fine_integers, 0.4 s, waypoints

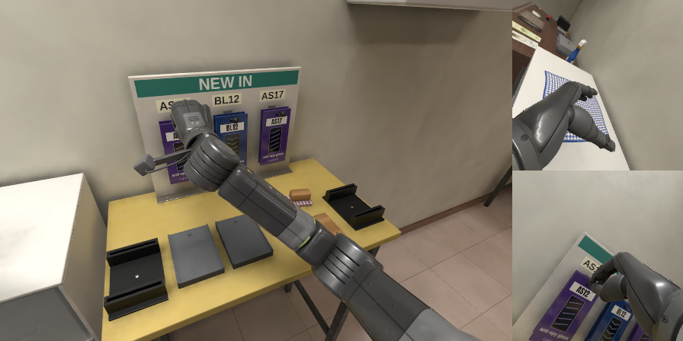R 688 -105 252, 82 0 -57, 57 0 82, 0, tips 15 42 123, 24 50 125, 5 48 122, -10 40 59, -21 40 54. L 595 319 219, 98 -1 -18, -1 -100 1, 96, tips 15 12 123, 21 -105 124, 4 -106 126, -13 -107 122, -28 -105 102. Base. Head -24 29. Camera 124 -37 501, 75 -36 -56, -40 -91 4
68808,-10512,25171,16447,16424,8572,0,1492,4212,12333,2362,5023,12529,538,4844,12205,-993,4035,5935,-2136,4000,5426,59514,31879,21923,24018,41,20030,9600,1532,1233,12299,2100,-10505,12445,379,-10630,12566,-1306,-10691,12191,-2809,-10498,10182,0,0,0,-4187,5011

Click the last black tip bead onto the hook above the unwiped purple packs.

68208,-10428,25711,16448,16449,8575,1186,1492,3424,12447,2438,5919,12548,672,6244,12554,-1001,4057,6488,-2159,3975,5767,59459,31960,21963,24017,45,20033,9553,1534,1238,12320,2097,-10593,12438,387,-10580,12559,-1302,-10688,12194,-2816,-10526,10178,0,0,0,-4185,5011
